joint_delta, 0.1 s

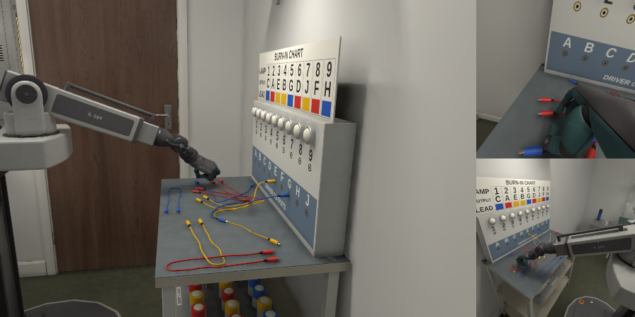R joints -14 68 47 3 -24 35, 655 187 27, 10 42 -90, 97 -25 0, 7, tips 18 29 104, 18 67 105, 6 36 86, -8 31 78, -18 32 70. Torso joints 700. Base. Camera 398 -1246 469, 26 94 -23, 97 -26 2

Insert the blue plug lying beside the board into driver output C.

R488516540227450879499i500500500m500500500r500500500l500500500 B500500500
